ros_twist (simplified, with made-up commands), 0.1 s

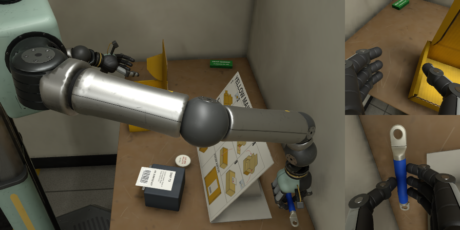R 641 -475 71, 14 4 -99, -90 43 -11, 14, tips 0 -17 145, 23 14 147, 0 14 146, -23 13 146. L 423 324 119, 86 -2 -52, -1 -100 1, 65, tips 0 42 145, 23 -41 147, 0 -40 146, -23 -41 146. Base. Camera 87 -892 942, 30 69 -66, 91 -41 -2

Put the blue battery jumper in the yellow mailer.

right_twist: {linear: {x: -0.045, y: -0.084, z: 0.175}, angular: {x: 0.22, y: -0.08, z: -0.03}}
right_gripper: {position: 0.000}
right_thumb: {thumb_x: 0.000, thumb_y: 0.000, thumb_z: 0.000}
right_index: {index_x: 0.000, index_y: 0.000, index_z: 0.000}
right_middle: {middle_x: 0.000, middle_y: 0.000, middle_z: 0.000}
right_ring: {ring_x: 0.000, ring_y: 0.000, ring_z: 0.000}
left_twist: {linear: {x: 0.000, y: 0.000, z: 0.000}, angular: {x: 0.00, y: 0.00, z: 0.00}}
left_gripper: {position: 0.065}
left_thumb: {thumb_x: 0.000, thumb_y: 0.000, thumb_z: 0.000}
left_index: {index_x: 0.000, index_y: 0.000, index_z: 0.000}
left_middle: {middle_x: 0.000, middle_y: 0.000, middle_z: 0.000}
left_ring: {ring_x: 0.000, ring_y: 0.000, ring_z: 0.000}
cmd_vel: {linear: {x: 0.000, y: 0.000}, angular: {z: 0.00}}
